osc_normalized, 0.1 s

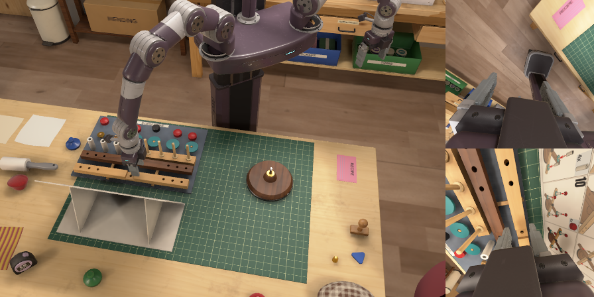R 232 -590 91, -1 1 -100, 82 -58 -1, 40. L 285 343 313, 0 0 -100, 0 -100 0, 94. Base. Camera 1168 -665 1311, -57 25 -78, 42 91 -1

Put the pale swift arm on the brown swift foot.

[0.001, 0.002, -0.013, 0.000, 0.000, 0.000, 0.15, 0.000, 0.000, 0.000, 0.000, 0.000, 0.000, -1.00, 0.000, 0.000, 0.000]
